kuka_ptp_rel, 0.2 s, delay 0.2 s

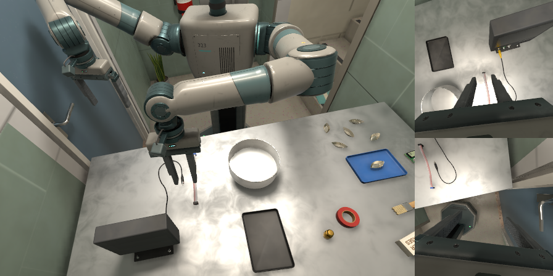R joints -14 129 28 124 -54 77 -136, 427 -353 227, 0 0 -100, 0 -100 0, 128. L joints 110 10 -97 84 -83 89 -94, 663 -11 171, 20 7 -98, 23 -97 -2, 44. Torso joints 627. Base. Camera 929 167 733, -59 -20 -78, -19 98 -10

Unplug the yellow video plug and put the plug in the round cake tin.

R: PTP_REL {A1 -0.04, A2 0.12, A3 0.07, A4 0.02, A5 0.06, A6 -0.05, A7 0.08}
L: PTP_REL {A1 -2.02, A2 -3.37, A3 -1.61, A4 -5.79, A5 -2.42, A6 -1.40, A7 -0.76}
